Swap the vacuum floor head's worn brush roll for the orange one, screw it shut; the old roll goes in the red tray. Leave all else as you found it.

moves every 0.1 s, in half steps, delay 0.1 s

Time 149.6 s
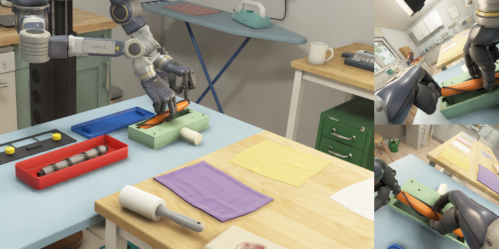C523 R492682696506597525578511438026t515525624i523566626m506566625r490542556l478542551e391627679 L509675719532587464426547547000t521456580i517451625m506457574r490460566l477462560e490685815

R498496503496500502500t500499500i500501500m500501500r500499500 Li500502499
R497492505492502505500t500498500i500502500m500502500r500499500
R498492506493502503500t500497500i500503500m500503500 Li500502499
R497496505496500502500t500496500i500504500m500504500 Li500499500
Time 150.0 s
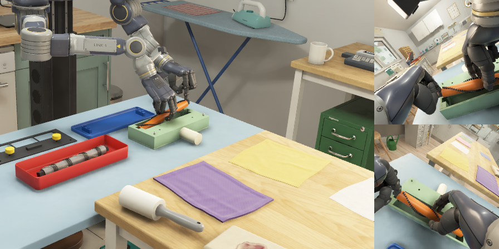C523 R492682696504598521577511437030t515523625i523568626m506568625r490542556l478542551e392626679 L509675719532587464426547548000t521456580i517452624m506457574r490460566l477462560e490685815

R496502502i500506500m500505500r500500503l500498504 L497498498
R497506501r500499503l500499503 L497500498i499498501
R498506499r500499507l501498506 L496504500i500502500
Rl501500503 L494508501e502500504
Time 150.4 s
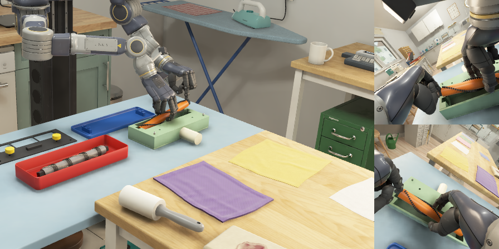C523 R491682696503598520577510437038t514519625i523574626m506572624r490541559l478540554e393625680 L509675719532587464426547548000t521456580i517449625m506457574r490460566l477462560e490685814

R497502501m501502501l500500503 L496516502
Rm501503502r500500502l500500502 L497522501i500504499
Ri501500500r500500502 L497520501
L497514501
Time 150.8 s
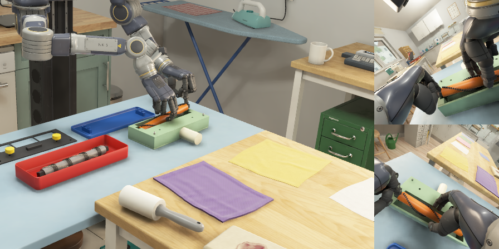C523 R491682696503598520577510437039t515519625i523574626m506572625r490541564l478540558e393625680 L509679719532587464426547547000t521456580i517452625m506457574r490460566l477462560e488687816

R499504502500500500500m500504501r500500502l500500501 L497508498i500502499
Rt500501500m500505501
hold
Rl501499501
Rm501506502 L494502498500500500500
hold
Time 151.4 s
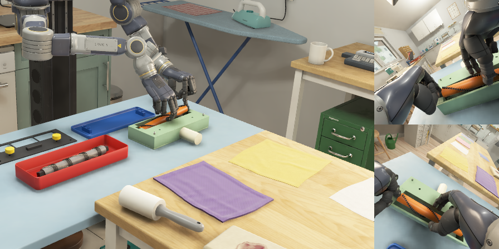C523 R491682696503598520577510437038t515520625i524574626m506572624r490541566l478539559e393625680 L509680720532587464426547547000t521456580i517454624m506457574r490460566l477462560e487688818

Rm501507502 Li500499500
hold
L495502497
Rm500508503 L496502495
L500502493i499499501
L501502491
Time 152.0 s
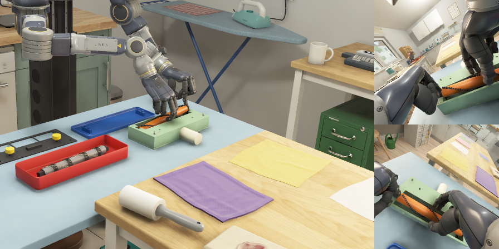C523 R491682696503598519577510437038t515520625i524574626m506572625r490541566l479539560e393625680 L509680720533587464426547547000t521456580i517454624m506457574r490460566l477462560e487688818

R498504499m500508502 L500504493
Rm501509502 L499504494i500501500
L495508497
L495506497i500501500
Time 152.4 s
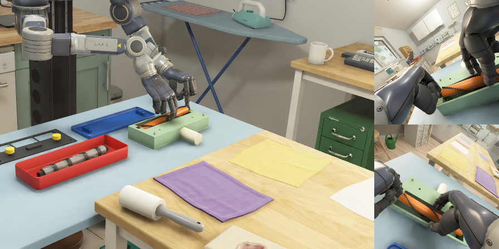C523 R491682696503598519577510437038t515520625i524574626m506572625r490541566l479539560e393625680 L510681719533587464425547547000t521456580i517452624m506457574r490460566l477462560e487687817

hold
Rm500510502 Li499500500
hold
hold
L494508498
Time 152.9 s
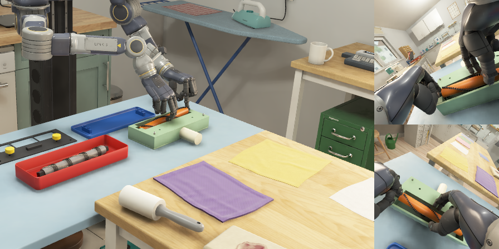C523 R491682696503598520577510437038t515520625i524574626m506573625r490541566l479539560e393625680 L510681719533587464425547547000t521456580i517452625m506457574r490460566l477462560e487688818

L494514501
Rm501510502 L496516502
L497516501i500501500
Rm501511502 L497516501
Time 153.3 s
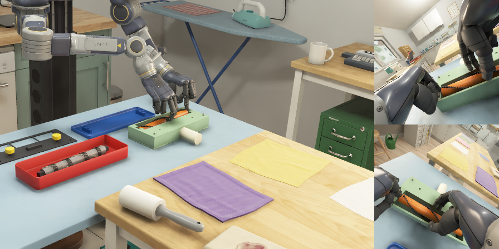C523 R491682696503598520577510437038t515520625i524574626m506573625r490541566l479539560e393625680 L510684720532587464426547547000t521456580i517451625m506457574r490460566l477462560e485689819

L499510502
L502504504
Rm500511502 L504500505
Li500501500
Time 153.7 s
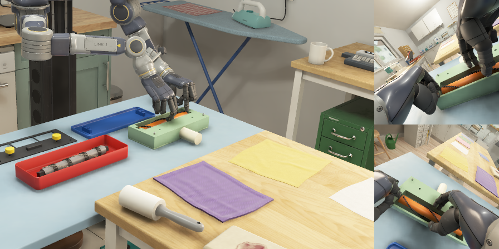C523 R491682696503598520577510437039t515520625i524574626m507573625r490541566l479539560e393625680 L510686720532587464426547547000t521456580i517452625m506457574r490460566l477462560e484690821

hold
hold
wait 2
R499486497t500506500i499494500m500499502 L501478503e518488495
R498472496m500496501 L501456506e529480488
